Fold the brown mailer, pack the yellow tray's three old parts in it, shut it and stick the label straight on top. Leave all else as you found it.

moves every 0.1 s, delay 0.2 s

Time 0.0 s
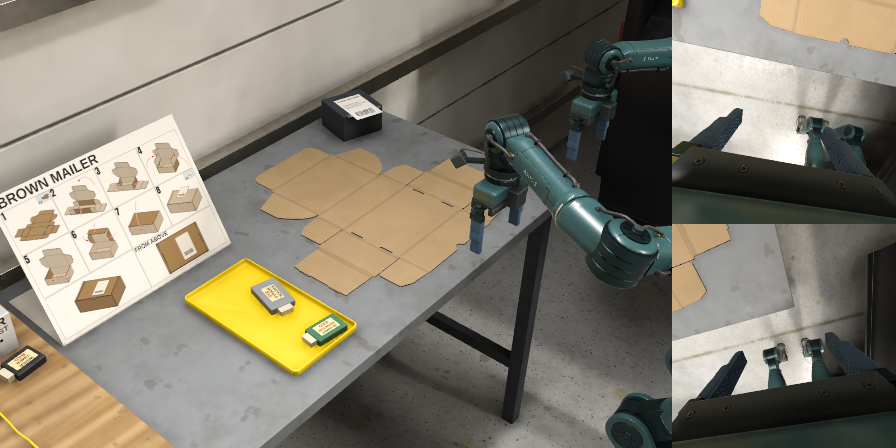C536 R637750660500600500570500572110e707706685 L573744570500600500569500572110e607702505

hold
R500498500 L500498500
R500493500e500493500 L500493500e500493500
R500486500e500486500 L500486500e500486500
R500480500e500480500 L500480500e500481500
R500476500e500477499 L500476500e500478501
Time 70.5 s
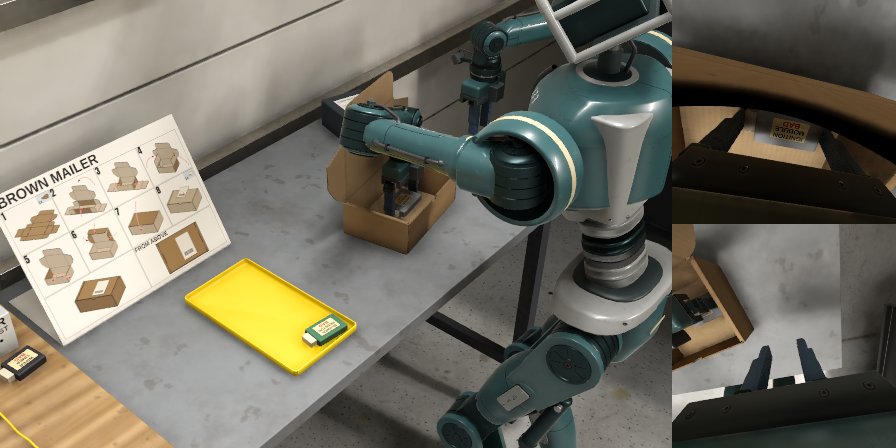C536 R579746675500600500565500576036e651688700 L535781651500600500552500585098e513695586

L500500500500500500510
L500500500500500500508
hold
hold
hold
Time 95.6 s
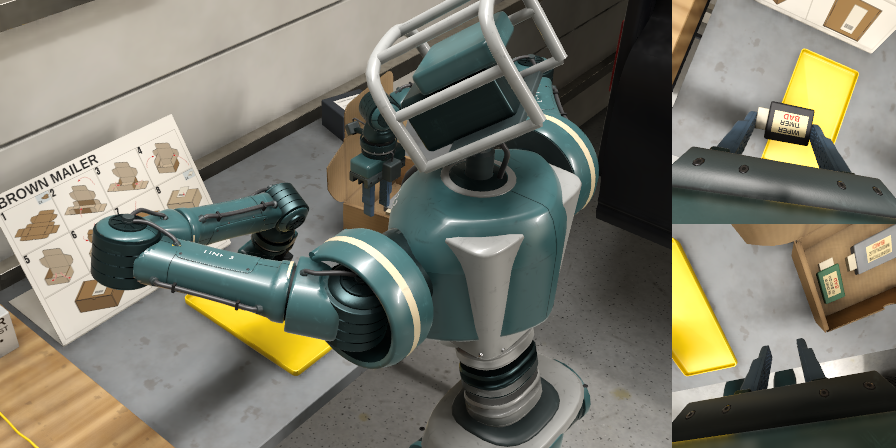C536 R519746598500600500568500573036e592688621 L461746540466591522555500584073e432675475

B501481500
B500478501
B501475501
B501473501
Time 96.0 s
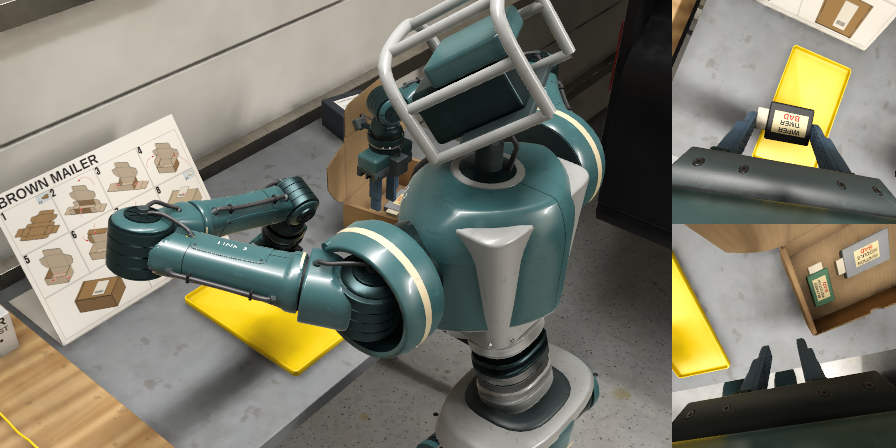C536 R524746603500600500568500574036e597688627 L466746546466591522555500584073e437675481

B501471501
B501469502
B501466502
B501465502
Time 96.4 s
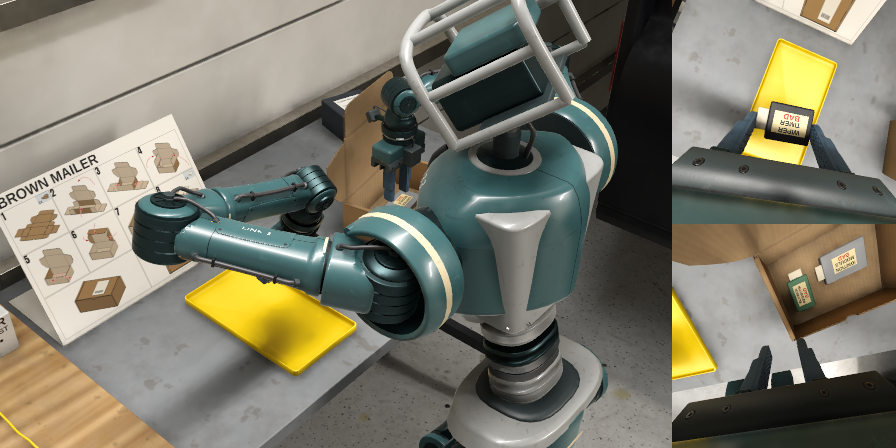C536 R531746612500600500567500574036e605688636 L474746554466591522554500584073e445675490

B501463502
B501462502
B501461501
B502461501
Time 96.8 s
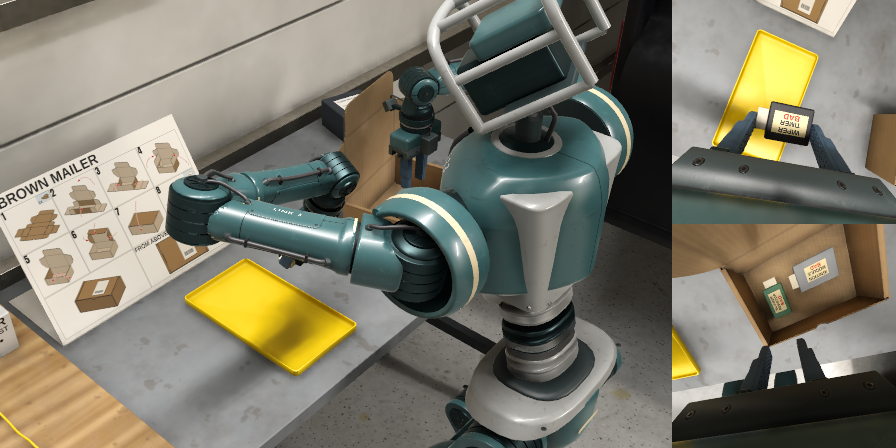C536 R542746625500600500567500574036e614688649 L485746567466591522554500584073e456675501

B502461502
B501460502
B501460502
B501461502
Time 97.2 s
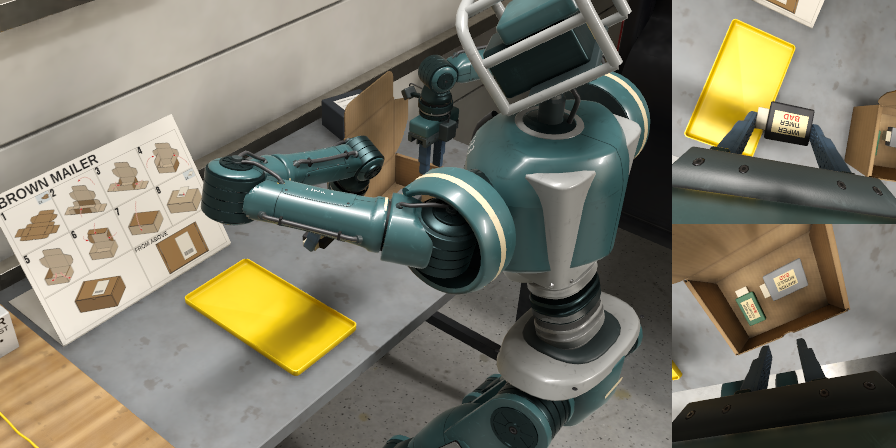C536 R551746636500600500567500575036e624688662 L494746578466591522554500584073e467675514

B501462502
B501463502
B502464502
B502465501
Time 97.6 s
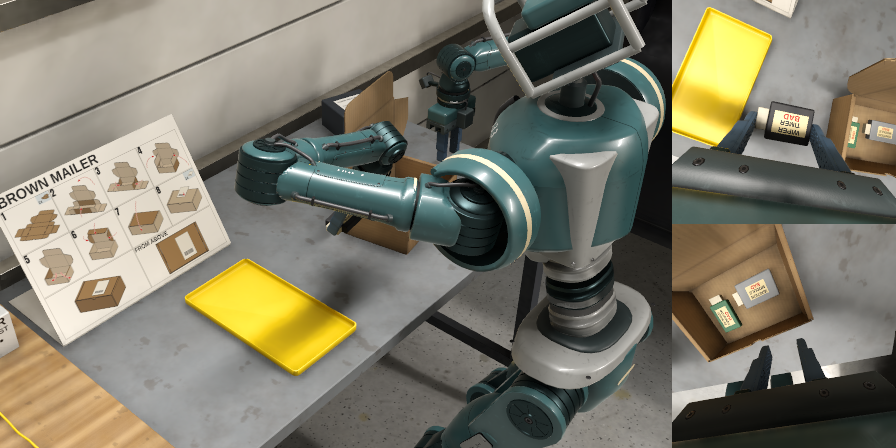C536 R561746649500600500566500575036e634688675 L505746590466591521553500585073e477675526

B501467501
B501470501
B501472502
B501474502
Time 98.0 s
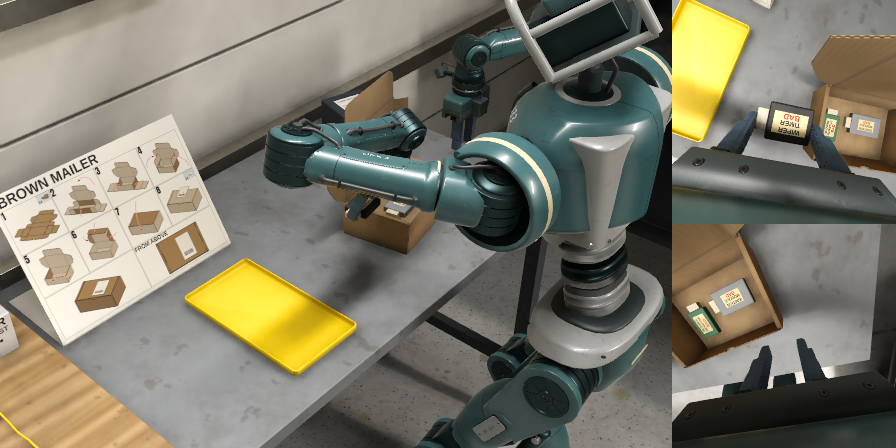C536 R570746660500600500566500575036e643688686 L514746602466591521553500585073e486675536

B500477501
B500480500
B501482501
B501485501
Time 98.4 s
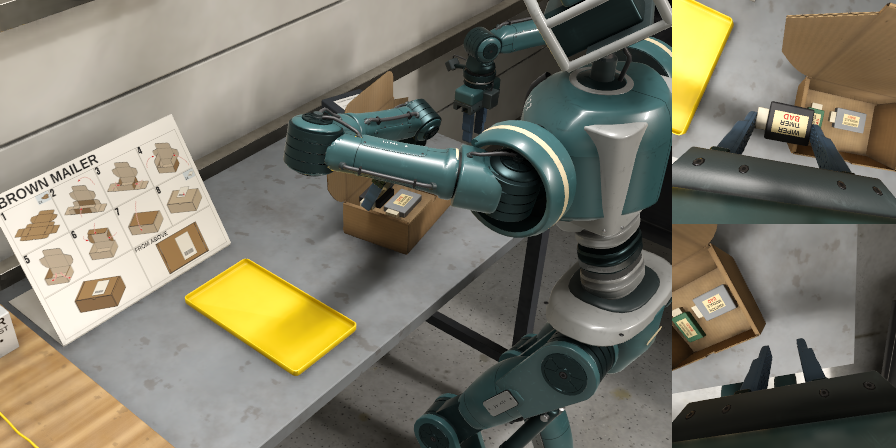C536 R576746669500600500566500576036e649688694 L520746609466591521552500585073e493675544

B500489501
B500492500
B500495500
hold
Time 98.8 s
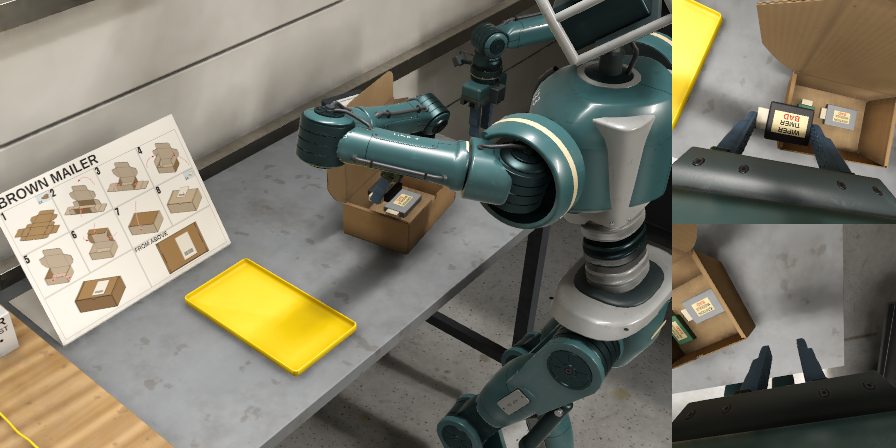C536 R580746673500600500565500576036e652688698 L524746614465591521552500585073e496675547

hold
hold
R501497501498498502540 L504502512
R501495502496495505540 L509505526
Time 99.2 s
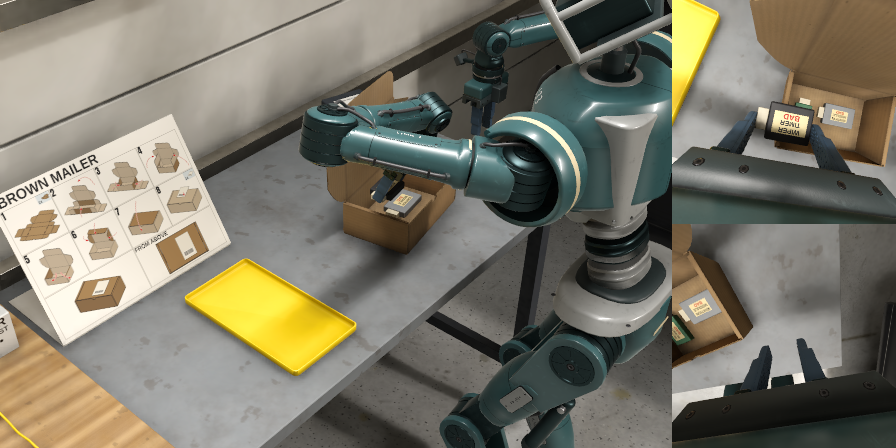C536 R580746673500600500565500576036e652688698 L524746614466591521552500585073e497675548

R502492503493492508540 L514508539
R502490504492490509540 L516509547
R499489505491489510536 L518510551e522508550
R496488507491489510500 L518513551e523509545
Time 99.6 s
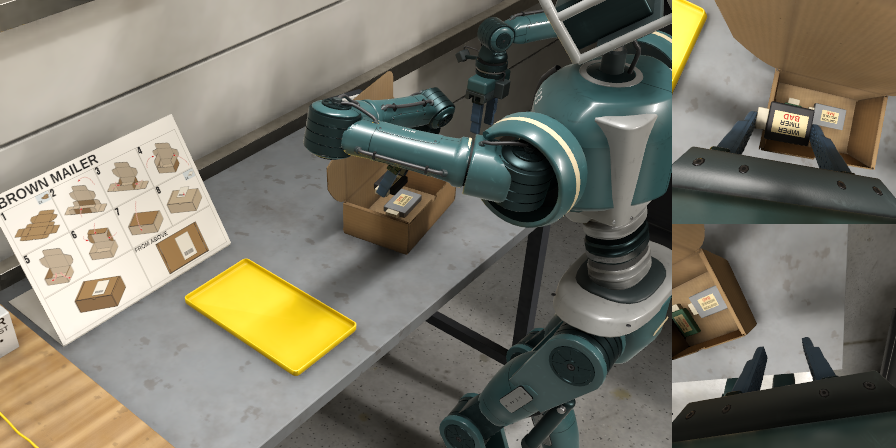C536 R581743674492599492558511581059e660688698 L528749627465592521552500585073e501678564

R492487510491489510500 L514524544e523517539
R486485512491489510500 L510536534e519524530
R479484516491489510500 L505547520e515528520
R475484518491489509500 L501551509
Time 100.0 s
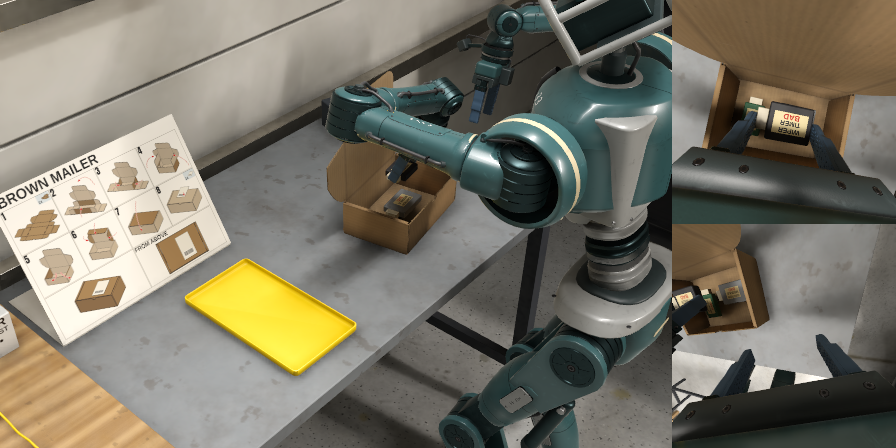C536 R577737679479594474539532586090e665688697 L535759648465592520552501585073e510685581

R472483520491489509500 L499540503
R471483520491490510500 L500524500
R470483520491490510500 L500510500
R467484520492490510500e465502502
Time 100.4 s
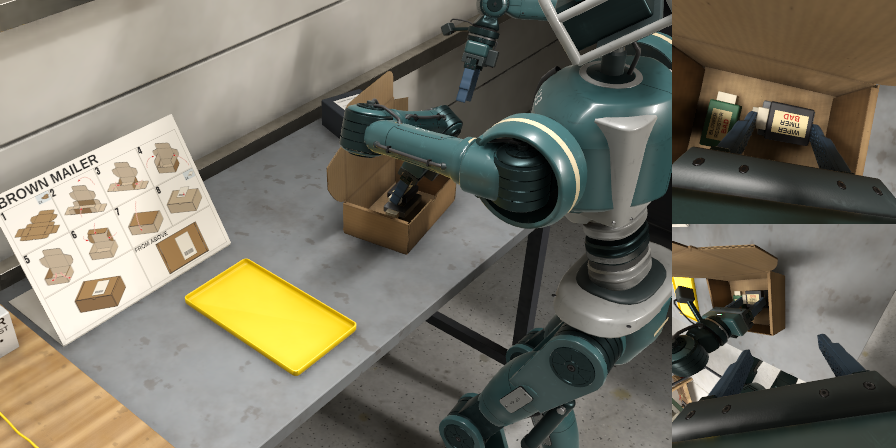C536 R567730686473587459522547586090e656690698 L535775651465591521552500585073e513695584

R460489519494492508500e456500500
R456494516495494506500e450499497
R463498510
R473501506
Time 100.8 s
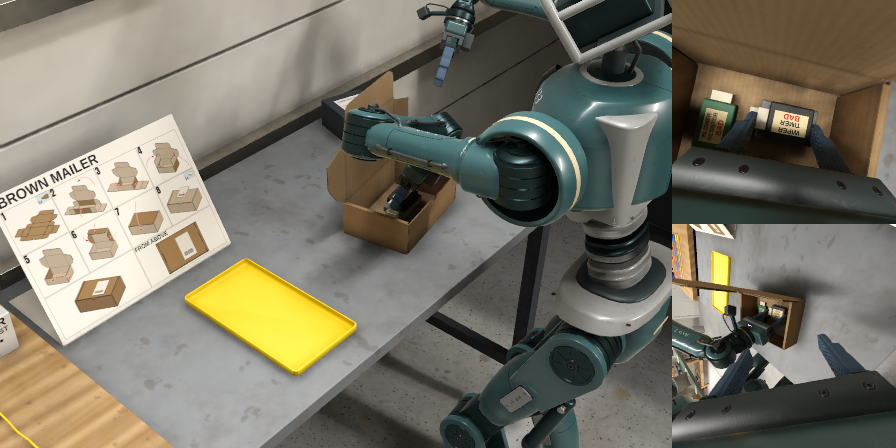C536 R552725693468578446504558581090e637690698 L535776651465591522552500585073e514696584

R486502503
hold
hold
hold
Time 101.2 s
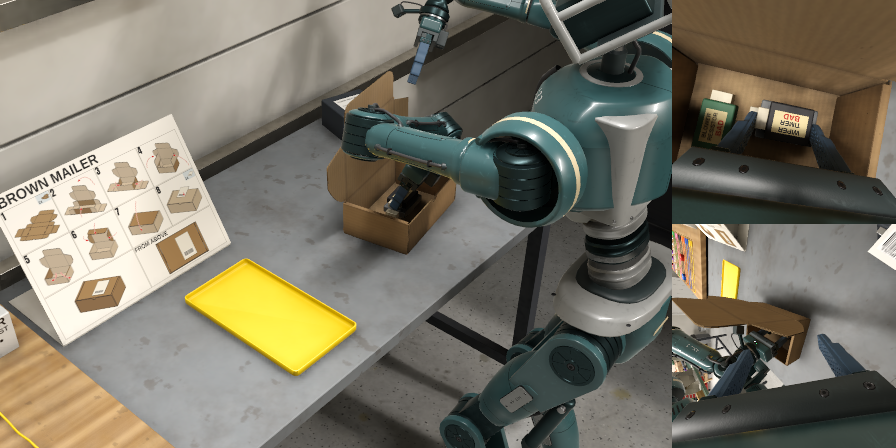C536 R542725695468576444501560580090e629690696 L535776651465591522552500585073e514696584

hold
L500501499500500500510
L500501499500500500509
hold
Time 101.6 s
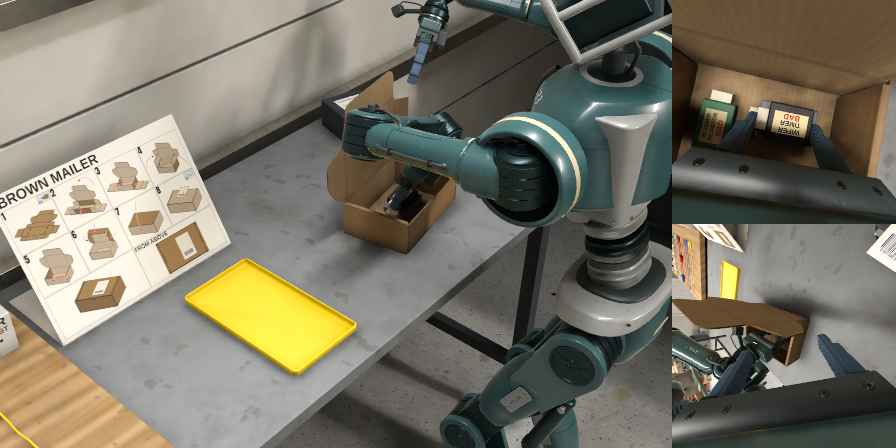C536 R542725695468577444502559580090e629690696 L535776651465591522552500585076e514696584

hold
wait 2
L500497500
L500479499
L500460497
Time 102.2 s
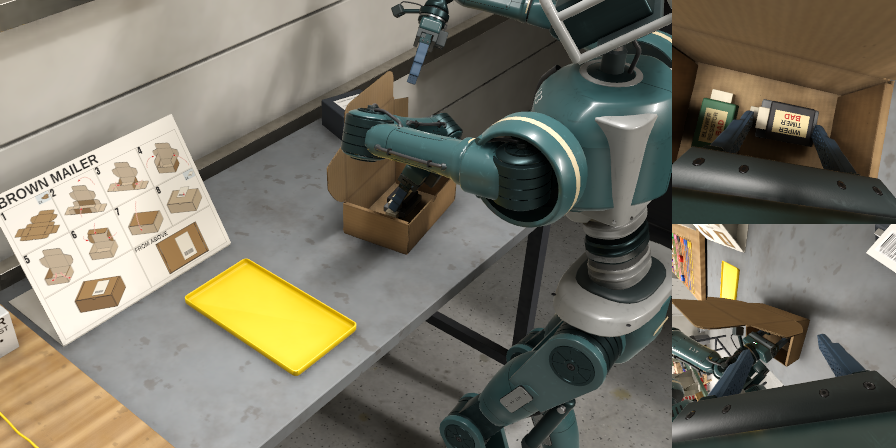C536 R542725695468577444502559580090e629690696 L535776651465591522552500585082e513696584

L500451492e490469492
Re500499500 L498453486500500499508e489469486
L489464474501503497500e479478469
L480477463503505495500e469485448
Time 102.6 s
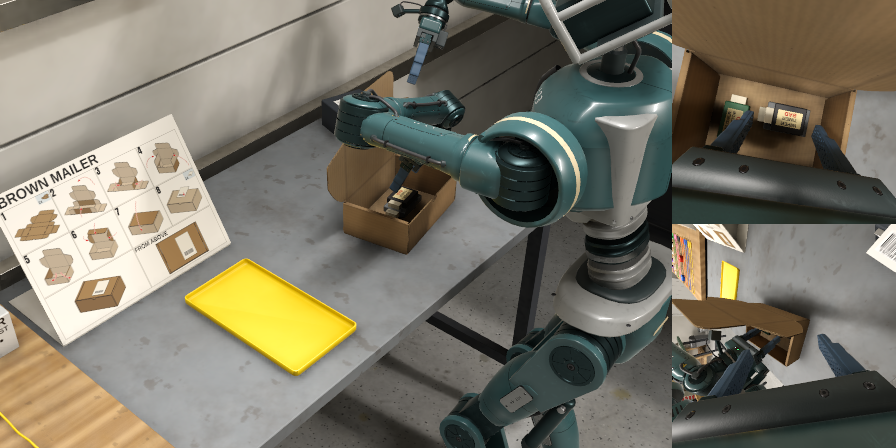C536 R542725695468577444502559580090e629690696 L535755646466591523553499585089e509684580

L475483457504506493500e470489438
L475484456504507493500e473492429
L475484456504507493500e481496427
R500500500 L475484456504507493500e489496424
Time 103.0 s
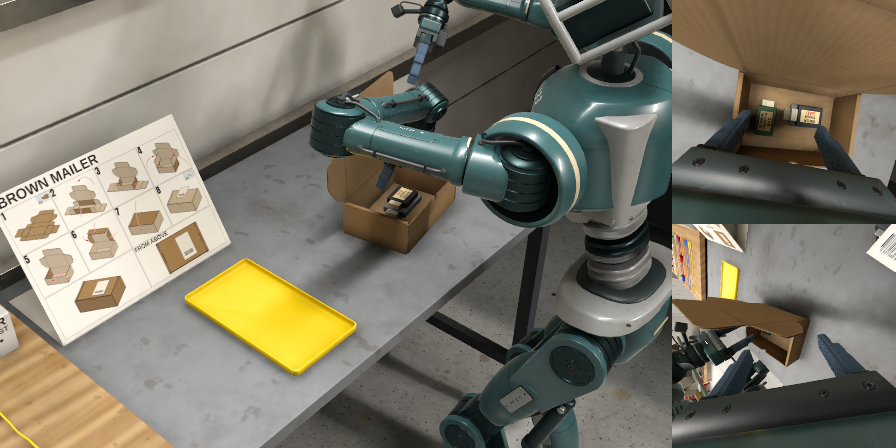C536 R542725695468577444502559580090e629690696 L526748630476592530559490580090e498679554

L474483457504507493500e496498420
L474482460505508492500e505501423
L475480468506510490500
L477479477507511488500
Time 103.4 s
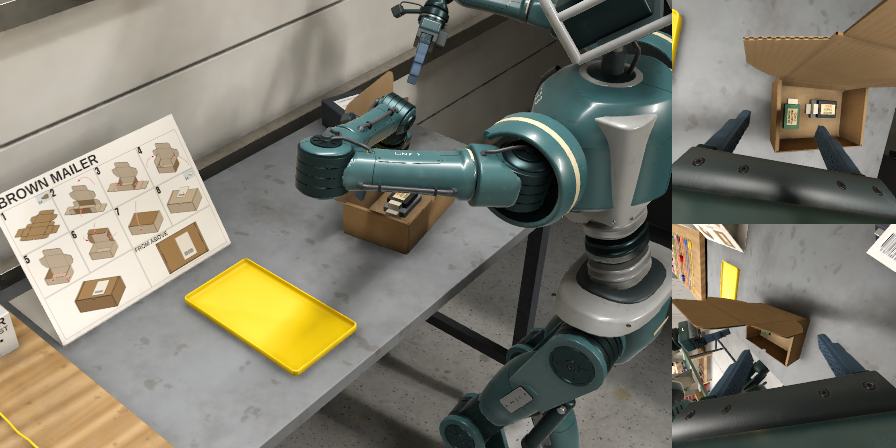C536 R542725695468577444502559580090e629690696 L516741612490592539566477572090e496678521

L478480486507512488500
L479480491507512489500
L480481495507512489500
L480481499508512488500
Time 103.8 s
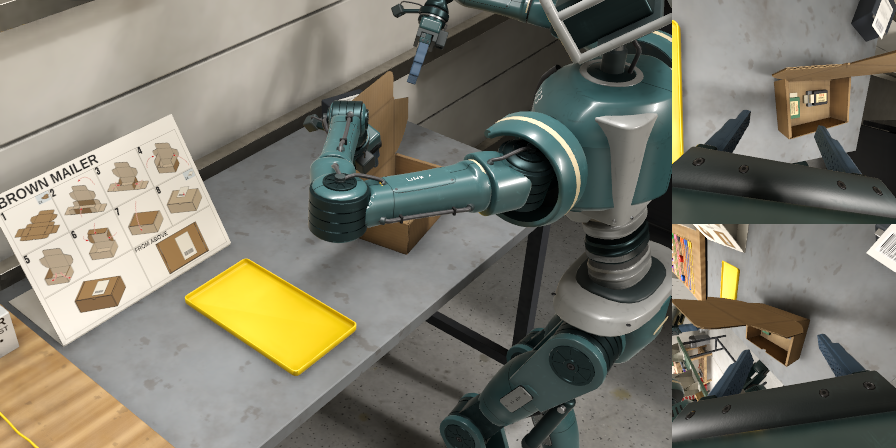C536 R542725695468577444502559580090e629690696 L506732604513587548571458556090e502681503

L476484509507511489500
L472488519506509491500
L477494523504505495500
L484500520
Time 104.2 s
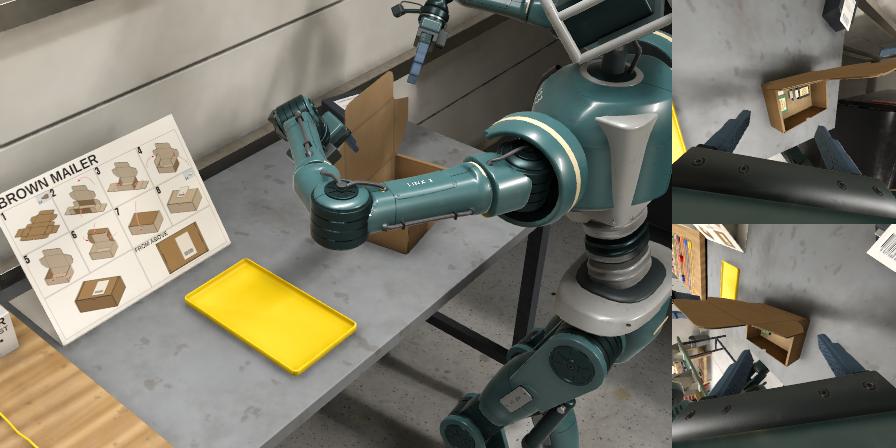C536 R542725695468577444502559581090e629690696 L496725607534578553571442540090e500682506

L493502512
L498501504
hold
hold
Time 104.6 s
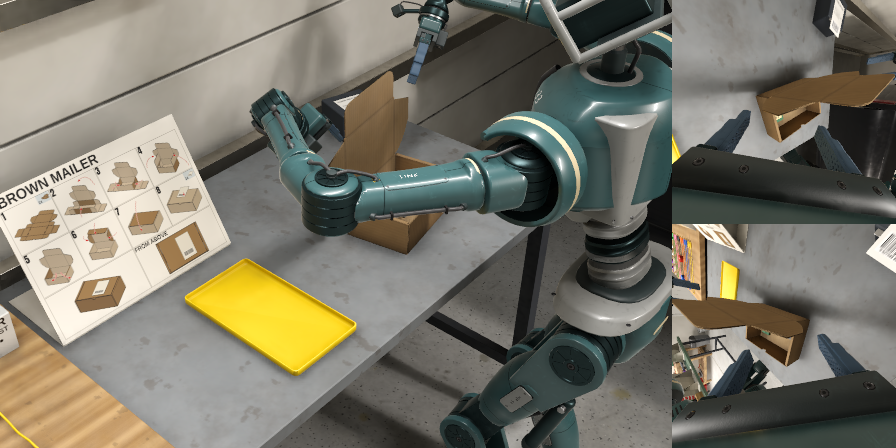C536 R542725695468577444502559581090e629690696 L492725613535576554571440538090e498683513

R498505496 L502505504
R495511492 L504511508e498499508
R493516488 L507517511
R491520485 L509519514500500500500
R490521484 L510521515
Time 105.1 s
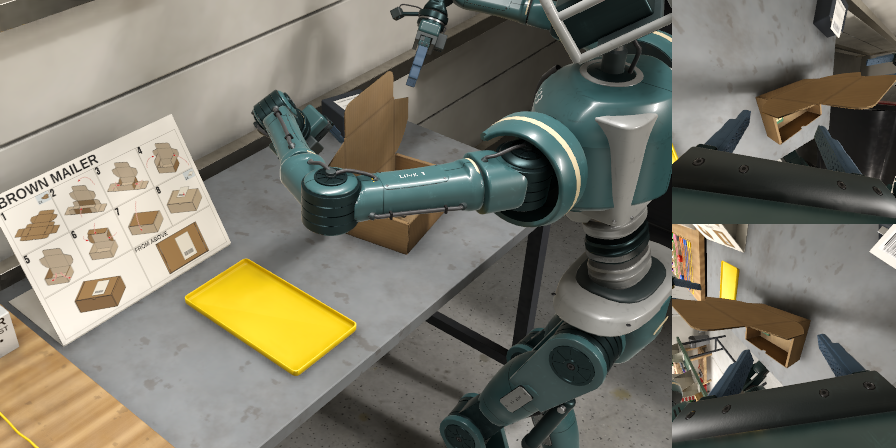C536 R541728693468577444502559581090e629692696 L493728615535576554571440538090e497683515

R491520484 L509520514
R493516488 L507516511
R495511491 L505512508500500499500
R497505496
